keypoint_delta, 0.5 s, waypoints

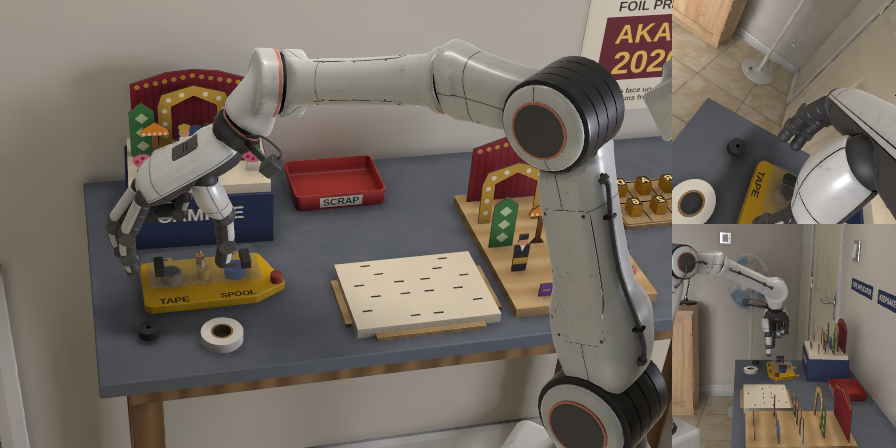R -176 934 1233, -1 100 0, -99 -1 -12, 101, tips 21 6 177, 33 128 178, 9 128 178, -14 57 94, -30 55 84. Camera 1025, 3 58 82, 100 -4 0

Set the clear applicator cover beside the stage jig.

R527501554534499518469500479t500479498i500522499m500522500r500500500l500500500
